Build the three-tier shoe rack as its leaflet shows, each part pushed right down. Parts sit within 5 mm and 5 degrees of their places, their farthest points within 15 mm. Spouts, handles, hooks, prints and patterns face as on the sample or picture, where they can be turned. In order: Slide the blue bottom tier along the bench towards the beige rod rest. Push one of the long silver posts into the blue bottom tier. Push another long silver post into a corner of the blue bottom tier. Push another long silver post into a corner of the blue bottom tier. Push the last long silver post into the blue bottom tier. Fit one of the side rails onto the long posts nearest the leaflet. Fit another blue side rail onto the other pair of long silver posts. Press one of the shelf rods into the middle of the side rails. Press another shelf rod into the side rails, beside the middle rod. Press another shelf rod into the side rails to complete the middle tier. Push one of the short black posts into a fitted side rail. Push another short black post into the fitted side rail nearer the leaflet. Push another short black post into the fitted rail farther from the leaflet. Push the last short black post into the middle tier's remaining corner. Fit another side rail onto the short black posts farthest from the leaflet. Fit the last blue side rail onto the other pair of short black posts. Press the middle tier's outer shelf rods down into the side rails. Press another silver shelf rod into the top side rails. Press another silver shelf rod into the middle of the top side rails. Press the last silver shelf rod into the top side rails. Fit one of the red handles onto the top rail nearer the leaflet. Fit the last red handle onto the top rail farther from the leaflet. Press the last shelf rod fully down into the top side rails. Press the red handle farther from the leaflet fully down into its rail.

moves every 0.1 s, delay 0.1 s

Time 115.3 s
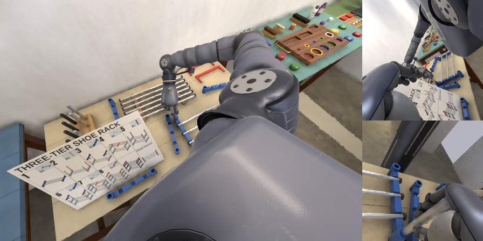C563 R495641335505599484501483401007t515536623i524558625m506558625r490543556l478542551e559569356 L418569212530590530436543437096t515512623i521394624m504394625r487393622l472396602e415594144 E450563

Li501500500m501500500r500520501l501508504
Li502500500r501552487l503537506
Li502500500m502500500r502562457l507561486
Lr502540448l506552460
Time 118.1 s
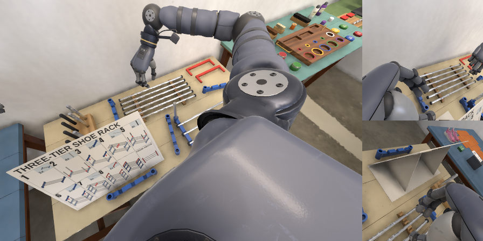C564 R468607352501600499442500418032t515523624i524570625m506570625r490540566l479539559e556559357 L386569291578562510525484405032t515476624i524430625m506430625r490460566l479461560e383573194 E450563

L478499560481486506500
L479499559482486510500
L482502553483486514500
L486509545485485518500
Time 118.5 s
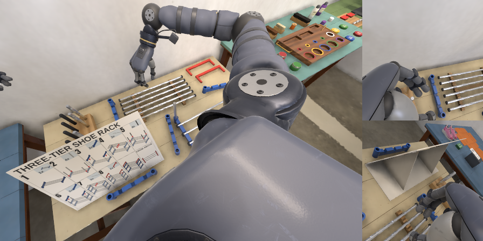C564 R468607352501600500442500419032t515523624i524570625m506570625r490540566l479539559e555559357 L376569317569572506546463419032t515476624i524430625m506430625r490460566l479461560e385556222 E450563

L488525537488486522500
L490541531491487524500
L495553520495488525500e502515504
L500559511498490527500e495524490
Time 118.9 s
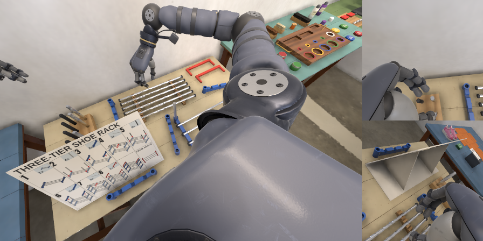C564 R468607352500600500442500419032t515523624i524570625m506570625r490540566l479539559e555559357 L370583331542590504572470437032t515476624i524430625m506430625r490460566l479461560e393549239 E450563

L502561504501492527500
L504557503503494527500
L504548502504496524500
L504538503504498520500
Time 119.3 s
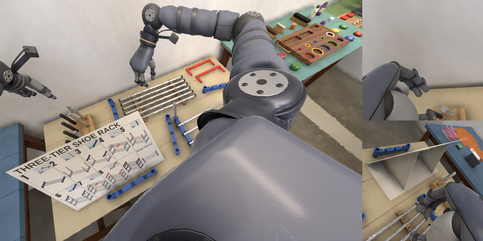C564 R468607352501600500442500419032t515523624i524570625m506570625r490540566l479539559e555559358 L369608334503600509584502446032t515476624i524430625m506430625r490460566l479461560e392560235 E450563

L502531502502499511500
L501527501
L499516500
hold
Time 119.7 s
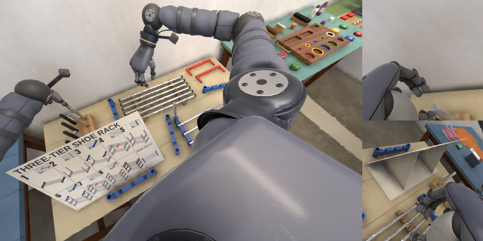C564 R468607352501600500442500419032t515523624i524570625m506570625r490540566l479539559e555559357 L369621334489599512583515447032t515476624i524430625m506430625r490460566l479461560e393568234 E450563

hold
L501499499500500501500
hold
hold
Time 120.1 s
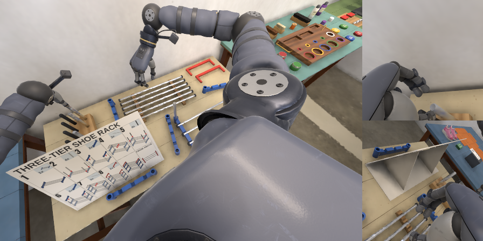C564 R468607352501600500442500419032t515523624i524570625m506570625r490540566l479539559e555559357 L370621334489599512583516447032t515476624i524430625m506430625r490460566l479461560e393569234 E450563

L498514500t500497500i500503500m500503500e502503501
L498526500501500499500t500491498i500504499m500504499r500500499l500500499e504509502
L500529499t500498500i500502500m500502500r499500500l501500500
L500524499t501490498i499505499m500504499r500500499l500500499
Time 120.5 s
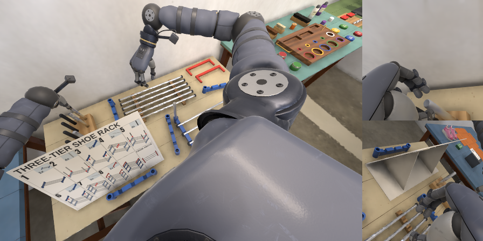C564 R468607352500600500442500419032t515523624i524570625m506570625r490540566l479539559e555559357 L369628334489599512583516447024t515471623i524433625m506433624r490460566l479461559e394571235 E450563

L500520500t500503501i500498501m500499501r500500501l500500501
L500514500t501492498i500503499m500504499r500500499l500500499
L501508500t499506501i501498501m500498501r500500501l500500501
hold
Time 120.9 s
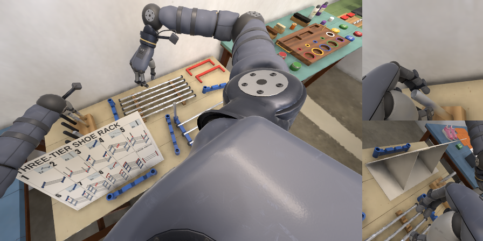C564 R468607352501600500442500419032t515523624i524570625m506570625r490540566l479539559e555559357 L369636334490599513583516447018t516467623i523435625m506435624r490460566l479461559e397575235 E450563

L500500500
hold
Lr500500499
hold
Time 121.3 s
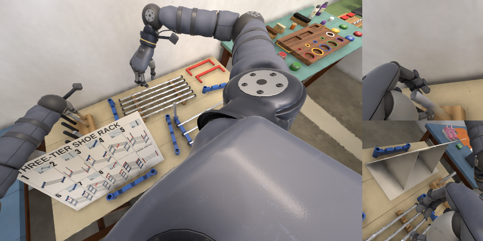C564 R468607352501600500442500419032t515523624i524570625m506570625r490540566l479539559e555559357 L369637334489599513583516447026t515474624i524433626m506432625r490460567l478461560e397576236 E450563

hold
Lt500498500i500504500m500503500
Lt500496500i500507500m500505500
Lm500505500
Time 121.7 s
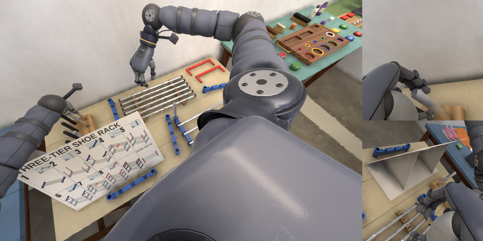C564 R468607352501600500442500419032t515523624i524570625m506570625r490540566l479539559e555559357 L369637334489599513583516447022t515472624i524436626m506435625r490460566l478461560e397576236 E450563

Lt500496501i500507500m500505500
Lt500496501i500507500m500505500
Lt500495500i500507500m500505500
Lt500498499i499503499m500505500
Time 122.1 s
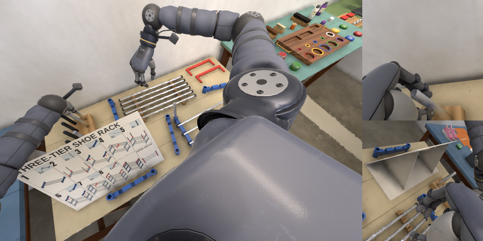C564 R468607352501600500442500419032t515523624i524570625m506570625r490540566l479539559e555559357 L369637334489599513583516447012t515469625i525443627m506441626r490460566l478461560e397576236 E450563

Lm500505500
Li499501499m500506500
Lt501496499i500503499m500501499
Lt501491498i499505498m500501498r500500499l500500499
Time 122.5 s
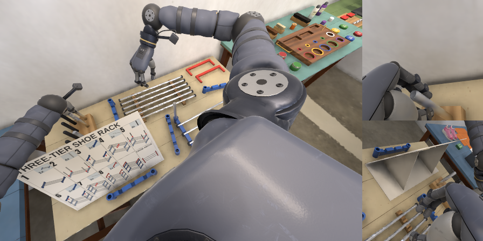C564 R468607352501600500442500419032t515523624i524570625m506570625r490540566l479539559e555559357 L369637334489599513583516447010t515470625i524444626m506446626r490460566l478461560e397576235 E450563

Lt501489497i499506498m500502498r500500497l501500497
hold
Lr500500497l501499497
Lt501491498i498507498m500504498r500500497l501500497
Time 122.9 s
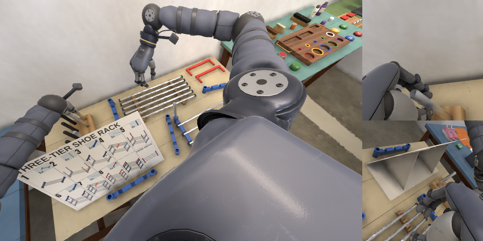C564 R468607352501600500442500419032t515523624i524570625m506570625r490540566l479539559e555559357 L369637334489599513583516447008t514467624i524444626m506445625r490460562l479460556e397576235 E450563

Ll500500498
Lr500500497l500500498
L500499500t502490497l500500498
L500488500t502489497r500499497l500499498
L500474500l500499498
L502467500500502500500l500499498e491484496
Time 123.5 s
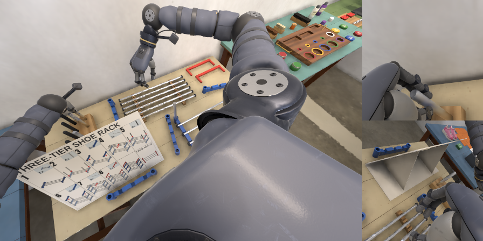C564 R468607352501600500442500419032t515523624i524570625m506570625r490540566l479539559e555559357 L369633334489599513583516447008t514468624i524444626m506445625r490459558l479460553e396574235 E450563

L507466502500505500500r499499499e491482497
L514460505500511500500l500499499e490480495
L523453509500518500500e490478494
L528449510500522500500t502488497i499508497r500499499e491476495
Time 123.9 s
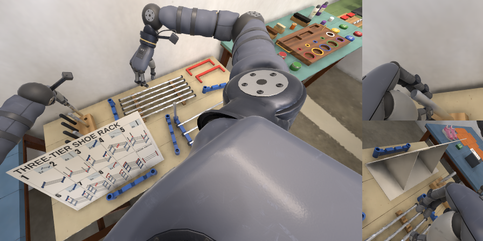C564 R468607352501600500442500419032t515523624i524570625m506570625r490540566l479539559e555559357 L372619336490599514578516440008t514468624i524444626m506445625r490458557l478459551e392567233 E450563

L531448510500524500500e493475497
L536450508500524500500m499504498r500499499e494474496
L541455505500524500500
L546464500500525499500
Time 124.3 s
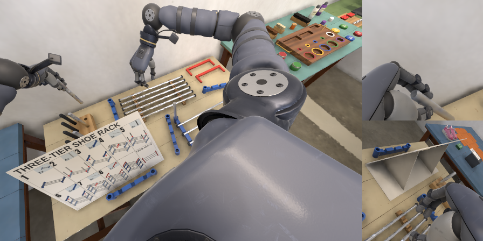C564 R468607352501600500442500419032t515523624i524570625m506570625r490540566l479539559e555559357 L386597340495599516553516417008t514467624i525445626m506445625r490458556l478458551e389556231 E450563

L549474495500526499500
L552484490500526500500
L556491487500526500500
L559497485500525499500e499499498
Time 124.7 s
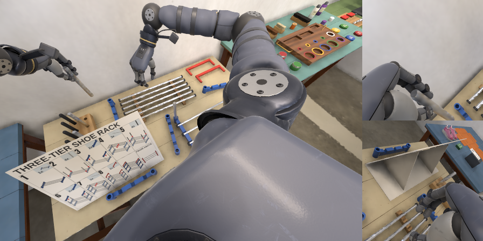C564 R468607352501600500442500419032t515523624i524570625m506570625r490540566l479539559e555559357 L411584337502599517513517402007t514467624i525445626m505446625r490457556l478458551e388552229 E450563

L559499484500524499500e501500502
L559500483500524500500
L560501483499524500500
L560502483499524499500
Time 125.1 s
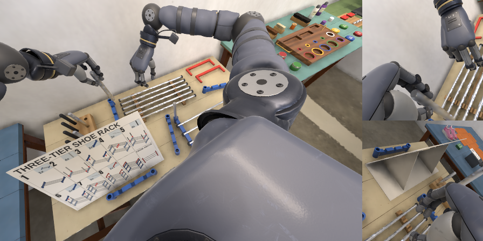C564 R468607352501600500442500419032t515523624i524570625m506570625r490540566l479539559e555559357 L434584331507599516481517403007t514467624i525445626m505446625r490457556l478458551e388553230 E450563

L559504482500524499500
L558508481500524499500e508507513
L557511479500525500500
L555515477500524500500
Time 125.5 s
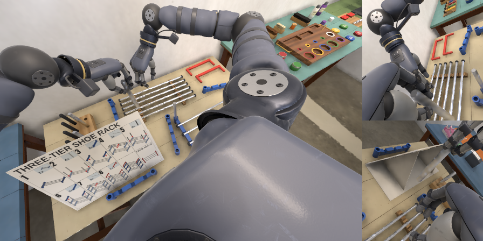C564 R468607352501600500442500419032t515523624i524570625m506570625r490540566l479539559e555559357 L463587321513599511444516419007t514467624i525445626m505446625r490457556l478458551e393557237 E450563

L553519476500524499500
L551523475499524499500
L549526474499523500500t503488496i497508497m501503499
L548528473500523500500e519518517
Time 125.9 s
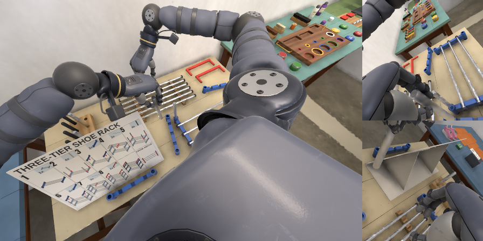C564 R468607352501600500442500419032t515523624i524570625m506570625r490540566l479539559e555559357 L486596310516599505419516444007t514467624i525445626m506446625r490457556l478458551e400565245 E450563

L548529473500523500500
L548529474500523500500
L547528474500523500500
L542525476500522499500
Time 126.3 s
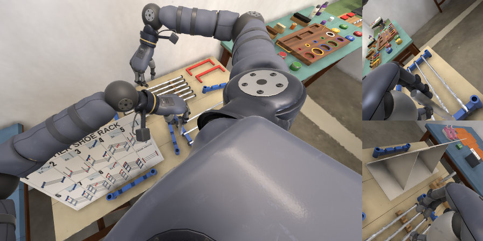C564 R468607352501600500442500419032t515523624i524570625m506570625r490540566l479539559e555559357 L504606300516599501406516471007t515467624i524444626m507446625r490457556l478458551e408571251 E450563

L534522480500520499500
L523523486500513500500
L513524492e514523498
L506516497e508521494
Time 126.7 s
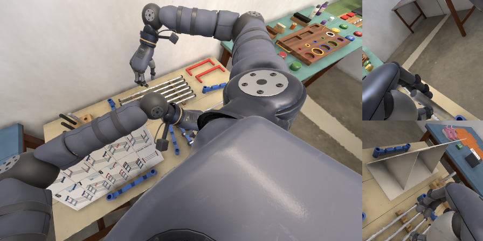C564 R468607352500600500442500419032t515523624i524570625m506570625r490540566l479539559e555559357 L519617291516599496401516499007t515467624i524444626m507446625r490457556l478458551e419579256 E450563

hold
L499500500
hold
hold
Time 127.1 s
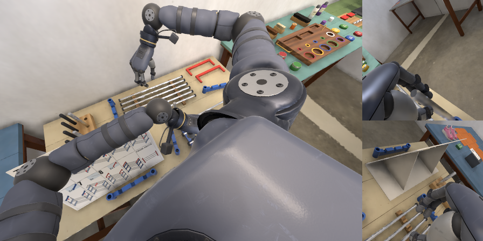C564 R468607352500600500442500419032t515523624i524570625m506570625r490540566l479539559e555559357 L521621290516599496401516499007t515467624i524444626m507446625r490457556l478458551e421584255 E450563

L499504499
L497508498e500511493
L497508498e502514492
Le503511494
L500501500
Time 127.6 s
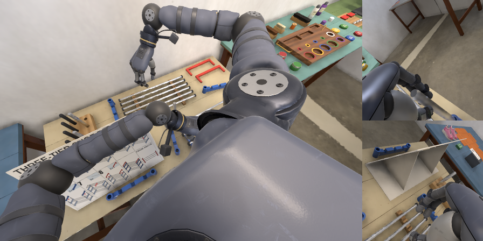C564 R468607352501600500442500419032t515523624i524570625m506570625r490540566l479539559e555559357 L520624289516599496401516499007t515467624i524444626m507446625r490457556l478458551e422588253 E450563

L500502500
L500503500
L500504500
L500503500
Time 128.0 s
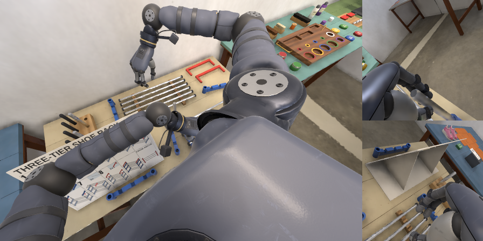C564 R468607352501600500442500419032t515523624i524570625m506570625r490540566l479539559e555559357 L520625290516599496401516499007t515467624i524444626m507446625r490457556l478458551e422590252 E450563

L500502499
hold
hold
L501501501
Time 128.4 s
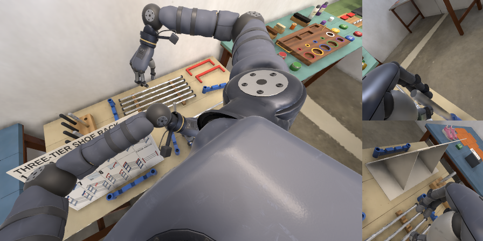C564 R468607352501600500442500419032t515523624i524570625m506570625r490540566l479539559e555559357 L520626289516599496401516499007t515467624i524444626m507446625r490457556l478458551e422590252 E450563

L503502501499500500500
L503504501e506506500
L502507501e507511497
L501511501e506513495
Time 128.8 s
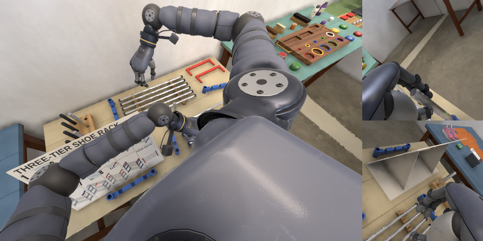C564 R468607352501600500442500419032t515523624i524570625m506570625r490540566l479539559e555559358 L521626290517598495401517499007t515467624i524444626m507446625r490457556l478458551e423591252 E450563

L499514500e506513494
L499516500
L500516500
L499516500e504509494
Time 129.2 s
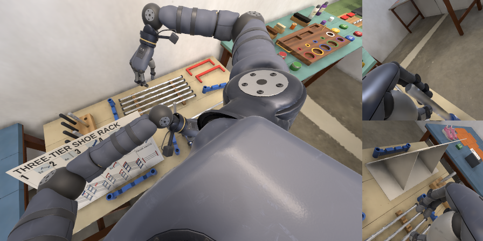C564 R468607352501600500442500419032t515523624i524570625m506570625r490540566l479539559e555559358 L521630290517598495401517499006t514466624i525443626m507446625r490457556l478458551e426595250 E450563

L499515500e506512493
L499515500i497511496m499502499e507513492
L499516500e506512492
L498518500499500501500e505510493
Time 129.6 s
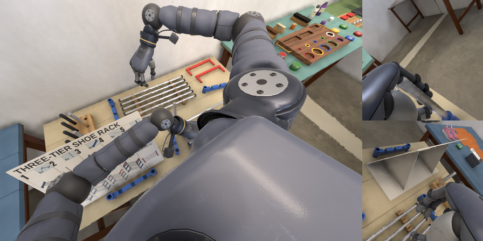C564 R468607352501600500442500419032t515523624i524570625m506570625r490540566l479539559e555559358 L521635290517598495401517499006t514466623i525443626m506446624r490457556l478458551e428599247 E450563

L498520500
L497522500500500502500
L496524500t502490497i498509497m500503498
L495525500499499502500e505512491
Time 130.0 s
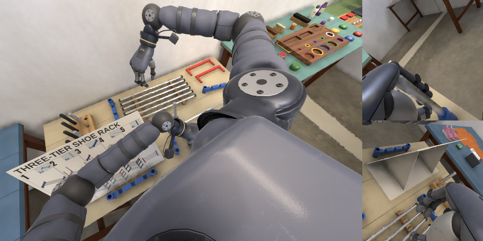C564 R468607353501600500442500419032t515523624i524570625m506570625r490540566l479539559e555559358 L521641291516599495401516499006t514465623i525443626m506446624r490457556l478458551e429603245 E450563

L494526500499499503500e509516488
L495527499e507513490
Le503508493
hold
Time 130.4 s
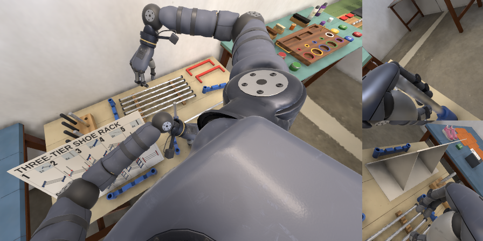C563 R468607353501600500442500419032t515523624i524570625m506570625r490540566l479539559e555560359 L521641292517598495401517498006t514465623i525443626m506447623r490457556l478458551e431605244 E450563

hold
L496517500499500502500t502492498i498507498m500502500
L498508500500500501500t501497500i499502500m500501500
L499504500500500500500t500501500i500499500m500499500
R497499500 L500499500500500499500t500502500i500498500m500498500
